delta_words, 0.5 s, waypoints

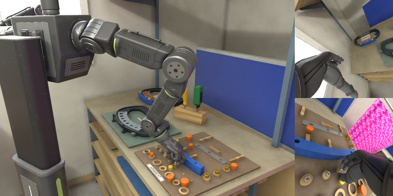R 104 573 816, 0 100 0, 95 0 -30, 16, tips 13 25 105, 20 54 105, 6 53 105, -8 34 55, -18 33 50. L -522 119 1419, 0 100 0, -54 0 -84, 81, tips 13 10 103, 18 -89 104, 3 -90 105, -11 -90 102, -24 -88 86. Base. Camera 609, -1 33 94, 100 2 0

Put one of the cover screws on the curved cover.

R down 2 tipright 1 close 11t500506500i500496500m500495500l500500500 L left 1 tipaway 0 B500500500
